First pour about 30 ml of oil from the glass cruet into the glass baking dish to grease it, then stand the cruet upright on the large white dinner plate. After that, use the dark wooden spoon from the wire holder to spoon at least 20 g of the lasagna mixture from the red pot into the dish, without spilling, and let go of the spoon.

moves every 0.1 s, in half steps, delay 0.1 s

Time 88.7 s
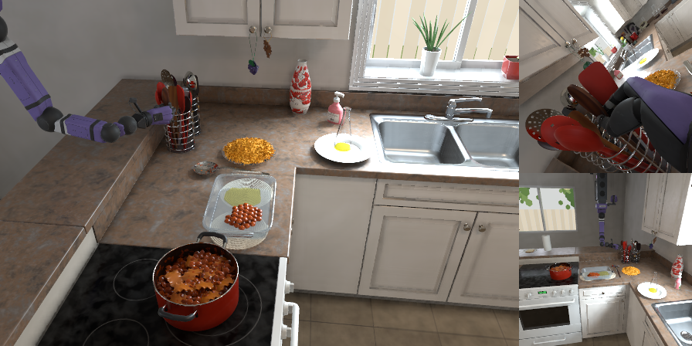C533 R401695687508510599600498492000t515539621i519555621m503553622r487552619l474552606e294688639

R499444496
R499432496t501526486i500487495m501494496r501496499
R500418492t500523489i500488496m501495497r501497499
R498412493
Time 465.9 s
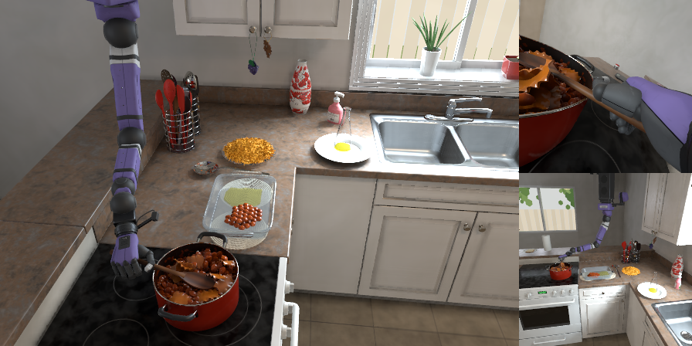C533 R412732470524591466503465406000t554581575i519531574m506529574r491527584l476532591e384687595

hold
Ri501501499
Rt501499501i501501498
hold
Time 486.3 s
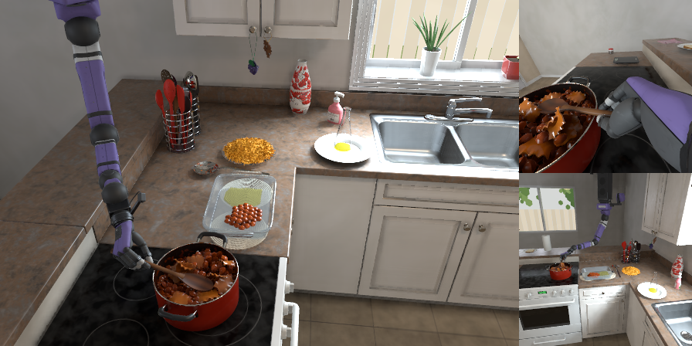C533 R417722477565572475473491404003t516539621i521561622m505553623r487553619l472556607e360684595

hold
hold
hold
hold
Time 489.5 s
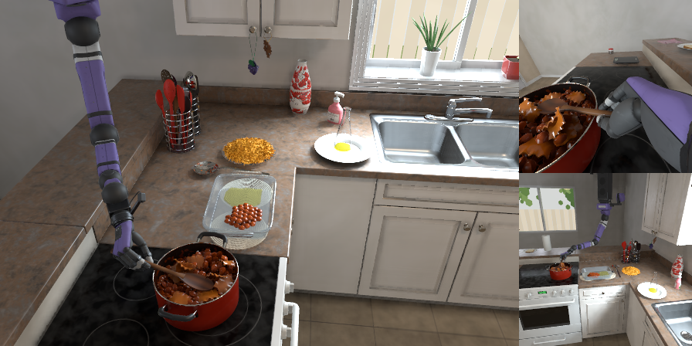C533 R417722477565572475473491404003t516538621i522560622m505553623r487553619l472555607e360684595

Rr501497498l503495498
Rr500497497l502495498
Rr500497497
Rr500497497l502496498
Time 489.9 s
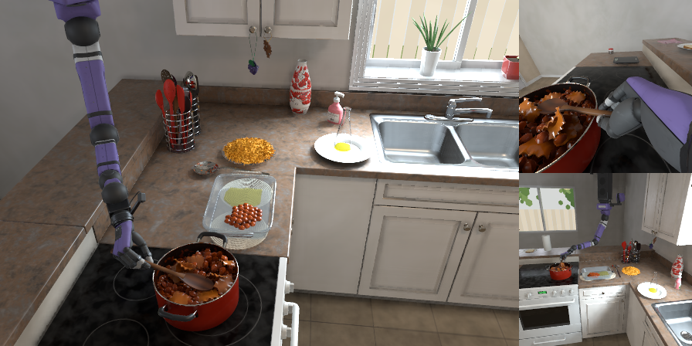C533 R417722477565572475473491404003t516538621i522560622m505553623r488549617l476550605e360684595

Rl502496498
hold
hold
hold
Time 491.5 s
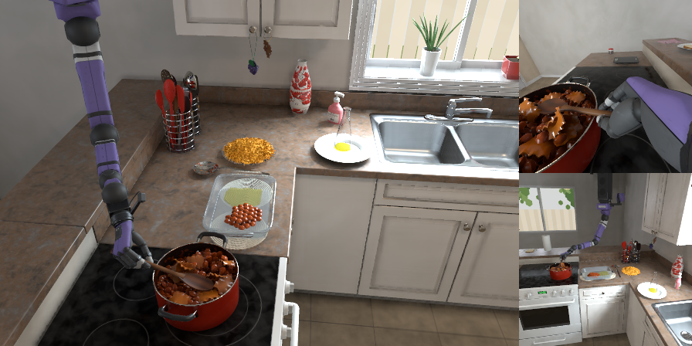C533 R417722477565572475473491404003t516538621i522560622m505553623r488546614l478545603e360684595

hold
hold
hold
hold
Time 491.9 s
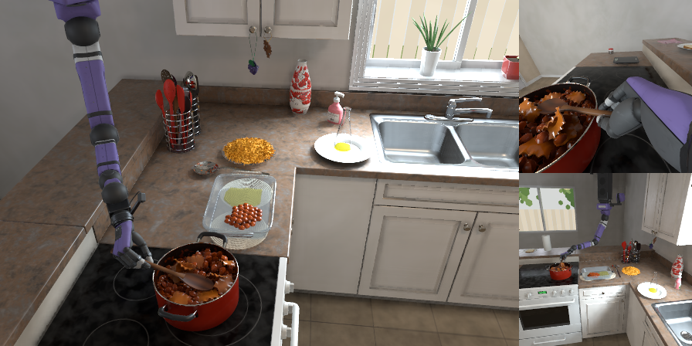C533 R417722477565572475473491404003t516538621i522560622m505553623r488546614l478545603e360684595

hold
hold
hold
hold
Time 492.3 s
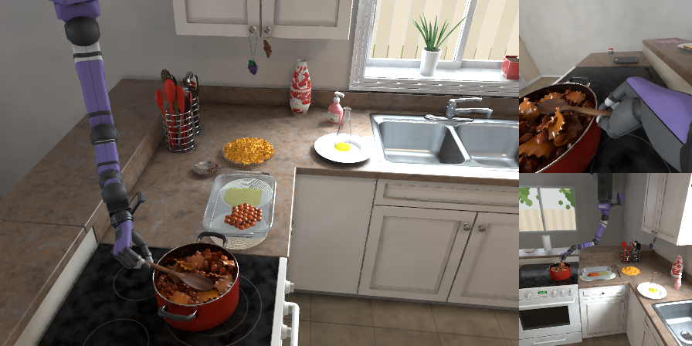C533 R417722477565572475473491404003t516538621i522560622m505553623r488546614l478545603e360684595

hold
hold
hold
hold
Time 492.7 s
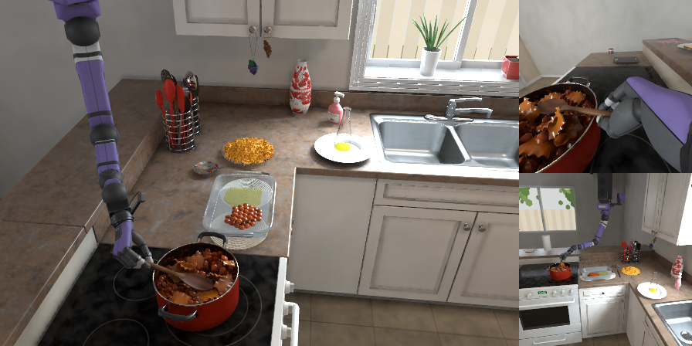C533 R417722477565572475473491404003t516538621i522560622m505553623r488546614l478545603e360684595

hold
hold
hold
hold
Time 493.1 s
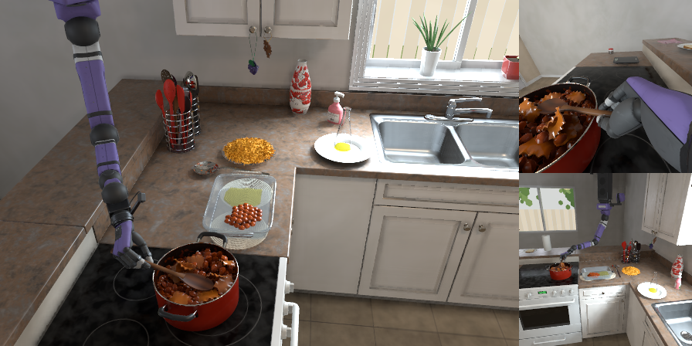C533 R417722477565572475473491404003t516538621i522560622m505553623r488546614l478545603e360684595

hold
hold
hold
hold
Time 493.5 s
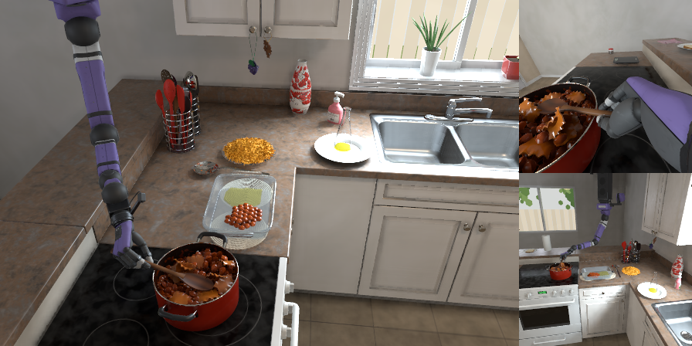C533 R417722477565572475473491404003t516538621i522560622m505553623r488546614l478545603e360684595

R490494500502500500500
R480486499502498500500
R472482497501496502500
R472480497503496503500
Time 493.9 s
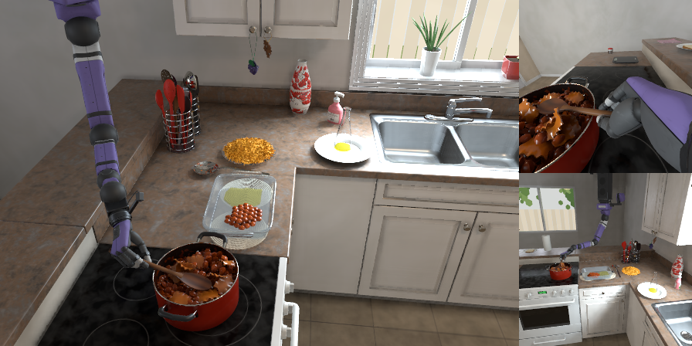C533 R415721477564573476474491404003t516538621i522560622m505553623r488546614l478545603e359684595

R472474495504496507500
R475466492506496510500
R478458488507494514500
R481452485506494518500
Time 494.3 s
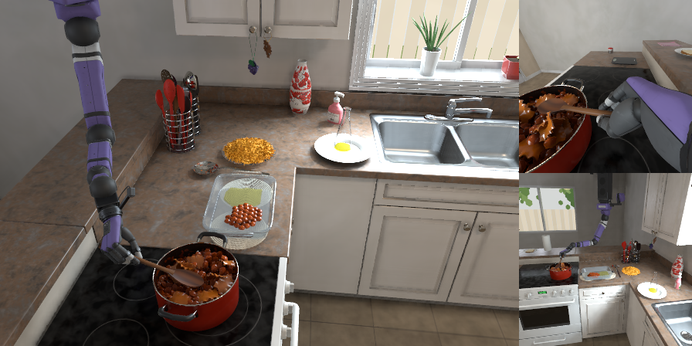C533 R409716476562576479477493403003t516538621i522560622m505553623r488546614l478545603e357684594

R482448483507494520500
R484450484507494520500
R484448482507492520500
R485452484509492523500
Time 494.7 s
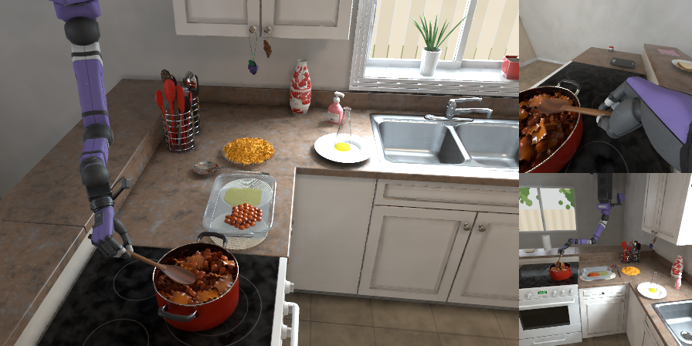C533 R405707473552584485481495402003t516538621i522560622m505553623r488546614l478545603e358680588

R490452483508492527500
R496456484505492530500
R497460487504490532500
R499464487504490532500
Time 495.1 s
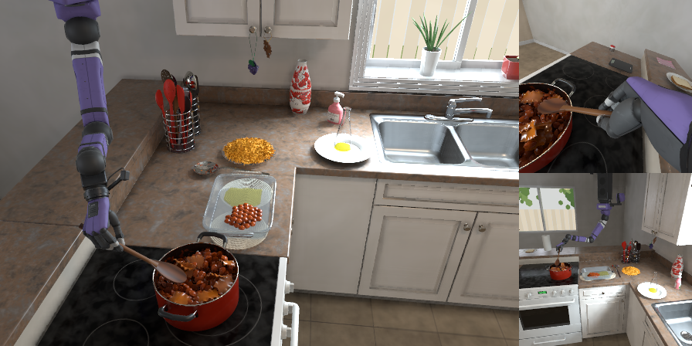C533 R402697470536593492488496401003t516538621i522560622m505553623r488546614l478545603e361674580

R501464488505490530500
R502466490505490530500
R500466490504492532500
R500468490503492530500
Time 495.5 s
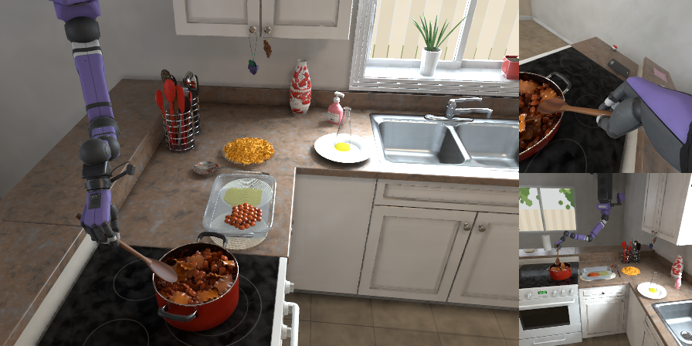C533 R402690468517598497496497400003t516538621i522560622m505553623r488546614l478545603e371666574

R500474492502494525500
R498484493503496519500
hold
R500496498501498504500
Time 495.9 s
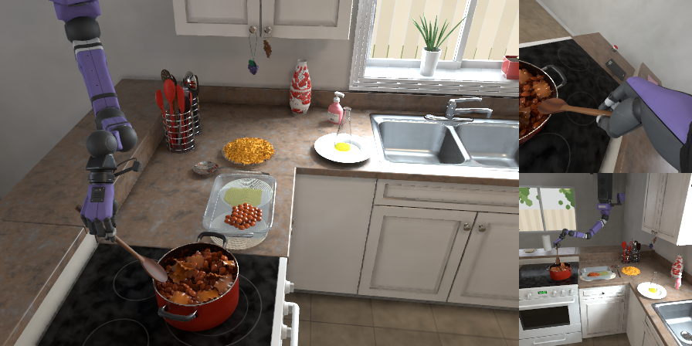C533 R401685467501600499501499400003t516538621i522560622m505553623r488546614l478545603e380655568

hold
hold
hold
hold
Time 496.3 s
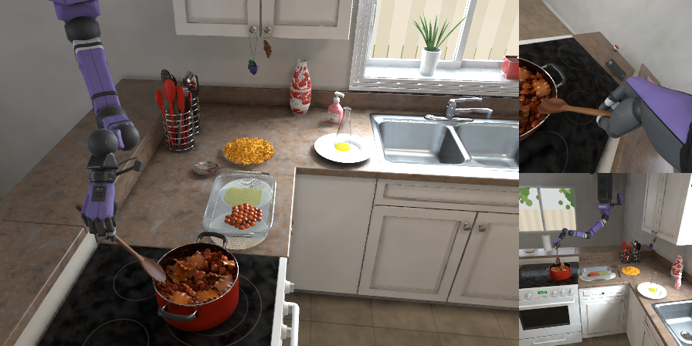C533 R401684467499600499502499400003t516538621i522560622m505553623r488546614l478545603e380654567

hold
hold
hold
hold
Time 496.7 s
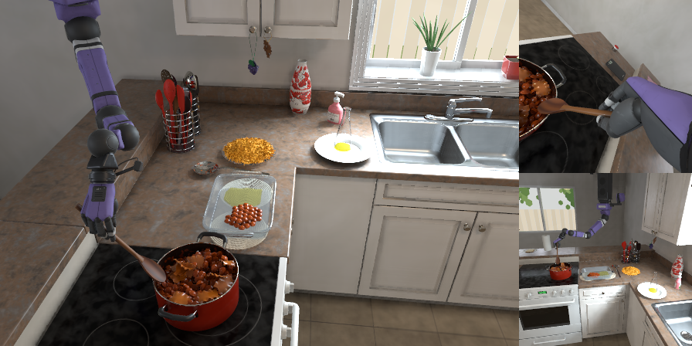C533 R401684467499600499501499400003t516538621i522560622m505553623r488546614l478545603e380654567

hold
hold
hold
hold
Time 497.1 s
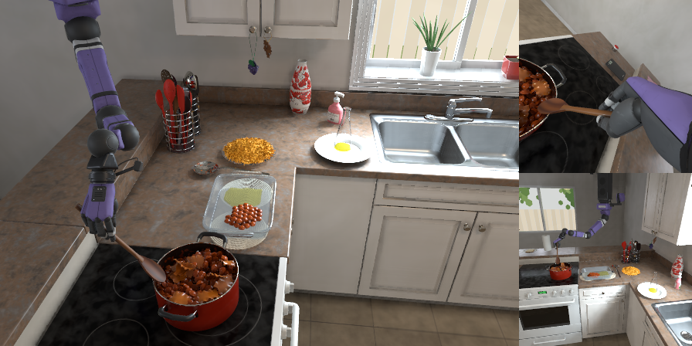C533 R401684467499600499501499400003t516538621i522560622m505553623r488546614l478545603e380654567

hold
Rr501495496l501498498
Rl501497498
Rl501497498
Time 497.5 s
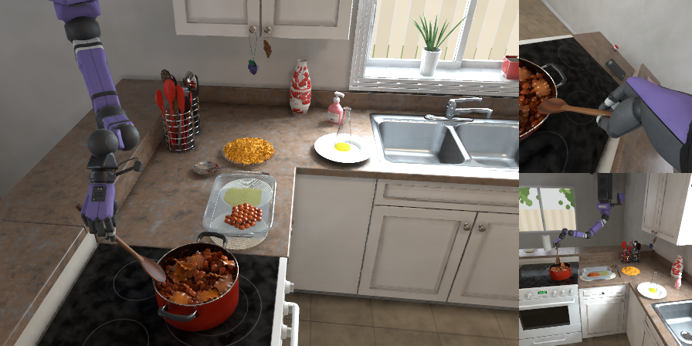C533 R401684467499600499501499400003t516538621i522560622m505553623r488545613l478544602e380654567

Rr501498498l502497497
Rr501497497
Rr500497496l501497497
Rr500496496l501497497
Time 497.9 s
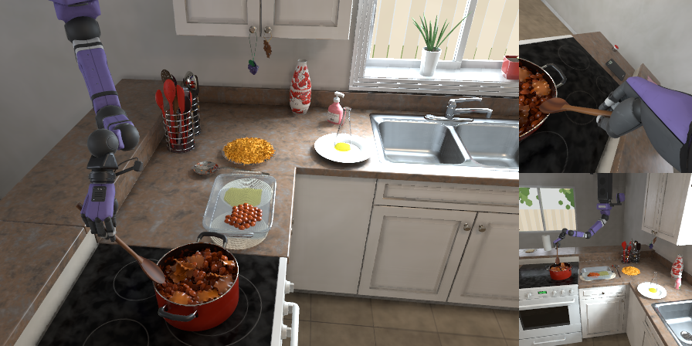C533 R401684467499600499501499400003t516538621i522560622m505553622r489542610l480540599e380654567

hold
Rr500501502l501498497
Rr500502503l501498497
Rl501498497
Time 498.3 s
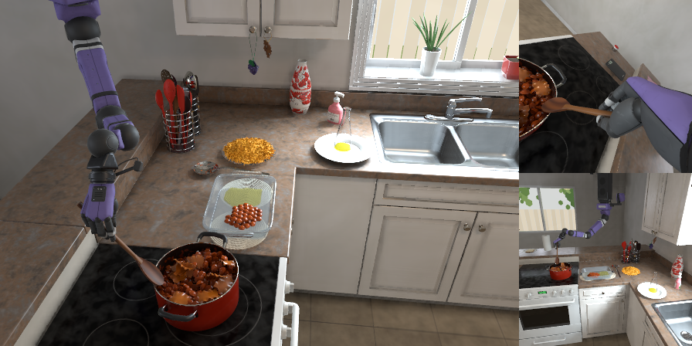C533 R401684467499600499501499400003t516538621i522560622m505552622r490540608l481537595e380654567

Rr499501502l501498497
Rl501498496
Rr500499499l501498496
hold
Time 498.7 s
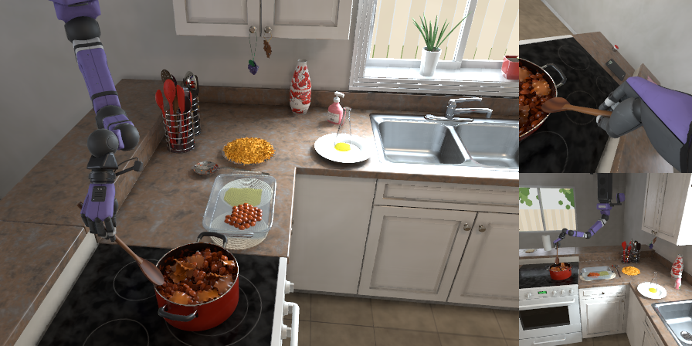C533 R401684467499600499501499400003t516538621i522560622m505552622r489542611l482534591e380654567

hold
R502512500
R504526501
R508534502
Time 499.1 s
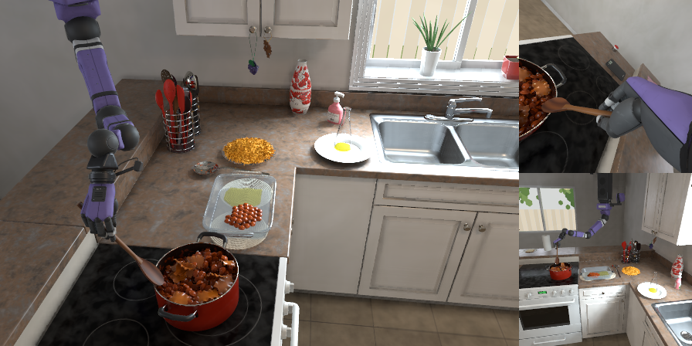C533 R401685467499600499501499400003t516538621i522560622m505552622r489541610l482533589e380654568

R513530499499500498500
R515528500
R515530500499500498500l502498498
R517528498499500496500
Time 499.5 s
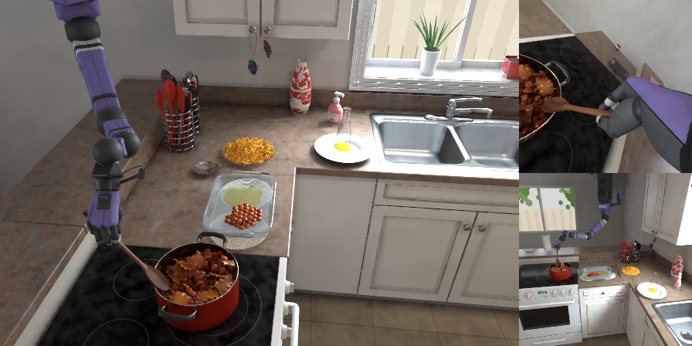C533 R403692467499600499501499400003t516538621i522560622m505552622r489541610l482533589e379658570

R515532500500500494500l502497497
R515532500500500494500
R514532501500500492500
R516532502500500490500
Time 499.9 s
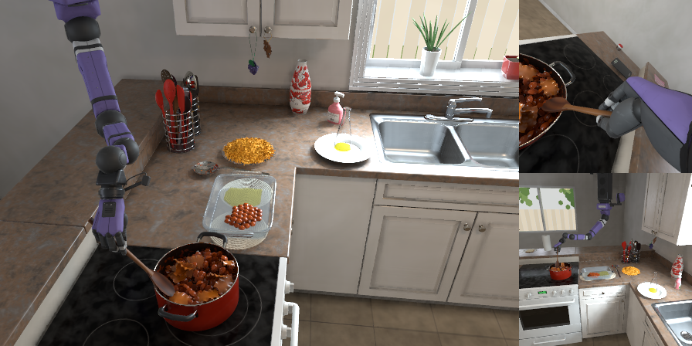C533 R406697466503600499501499400003t516538621i522560622m505552622r489541610l482531588e378660571

R512536503500500490500
R514538503499500489500
R514538503499500487500
R514540503500500485500
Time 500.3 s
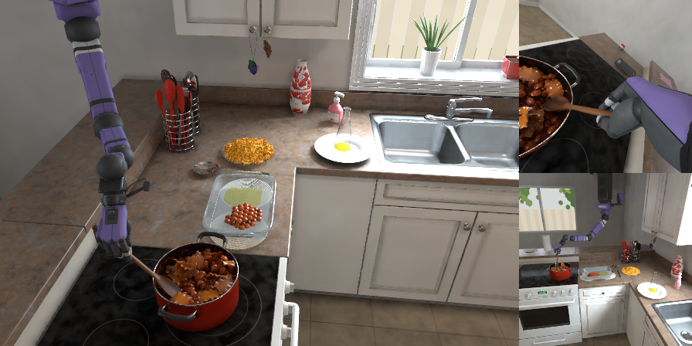C533 R409703466510599498501498400003t516538621i522560622m505551622r489541610l482531588e374663573

R510538500500500484500
R510538502500500482500
R510538502499500481500
R507536504499500479500
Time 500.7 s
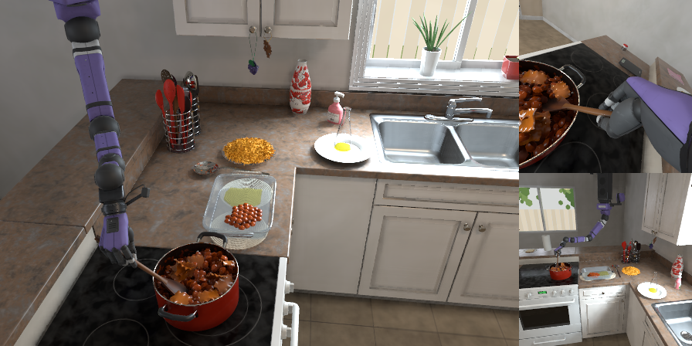C533 R411709466522598498501498400002t516538621i522560622m505551622r489541610l482531588e370667574

R503534503500500477500
R499530504500500475500
R497524503500498475500
R495520503498498477500
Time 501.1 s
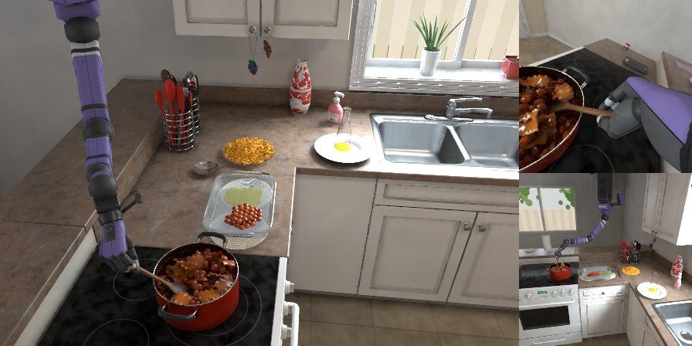C533 R411715466536593497500497400002t515538621i522560622m505551622r489541610l482531587e364669575

R493516502498500475500
R491514502498500475500
R487512501500500475500
R485510500500500475500
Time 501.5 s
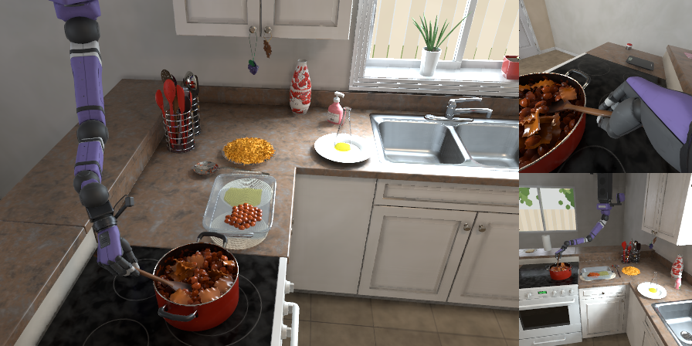C533 R411718467551586497500496400002t515538621i522560622m505551622r489541610l483530587e359671575

R484508500498500475500
R484506500498500475500
R484504500498500475500
R485492500498500477500
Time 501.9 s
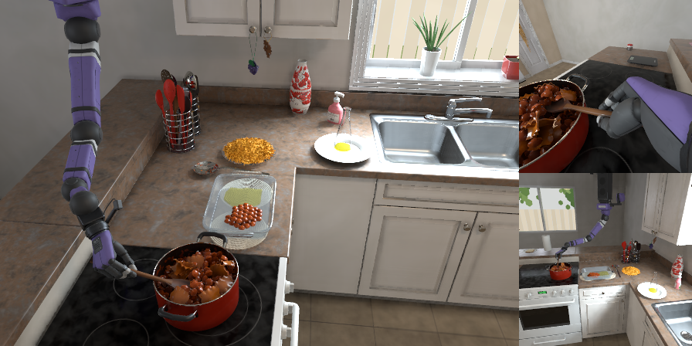C533 R408720467564577496499496400003t515538621i522560622m505551622r489541610l483530587e354671574

R485482500500500477500
R488474499499500479500
R488474499500500484500
R494482500
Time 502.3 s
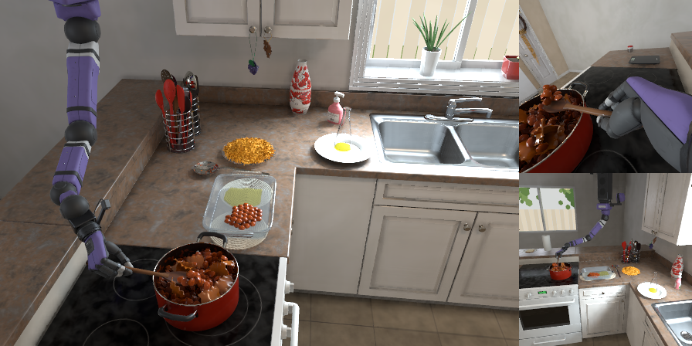C533 R406717467575566496499495400003t515538621i522560622m505551622r489541610l483530587e350671574

R496494501499500496500
hold
hold
hold
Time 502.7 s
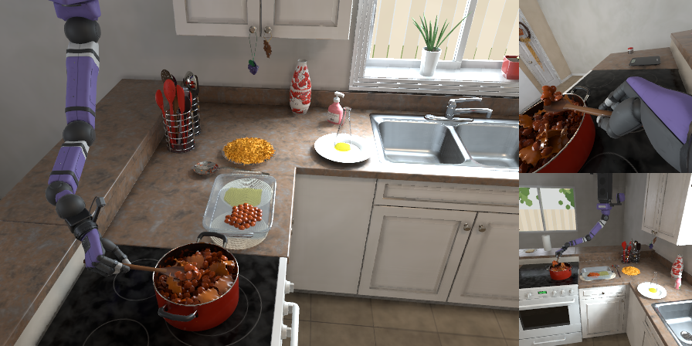C533 R405715467578563495498495400003t515538621i522560622m505551622r489541610l483530587e348671574

hold
hold
R502498499
hold
